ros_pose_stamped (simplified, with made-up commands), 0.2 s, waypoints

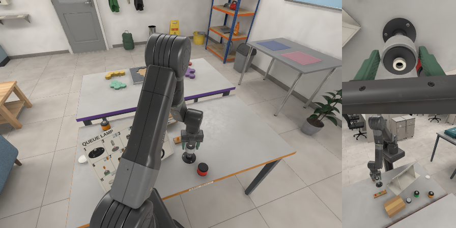R 284 -404 106, 0 0 -100, -53 -85 0, 65. Base. Head -31 43. Camera -98 -46 834, 62 -38 -68, -52 -85 0
pose: {position: {x: 0.2836, y: -0.4037, z: 0.1064}, orientation: {x: -0.962, y: 0.273, z: 0.001, w: 0.001}}
gripper: {position: 0.0651}
base: {forward: 0.0000, left: 0.0000, turn_left: 0.000}
head: {pan: -0.550, tilt: 0.750}

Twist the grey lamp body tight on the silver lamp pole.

pose: {position: {x: 0.2830, y: -0.4043, z: 0.1065}, orientation: {x: -0.999, y: 0.046, z: -0.002, w: 0.000}}
base: {forward: -0.0002, left: -0.0001, turn_left: 0.000}
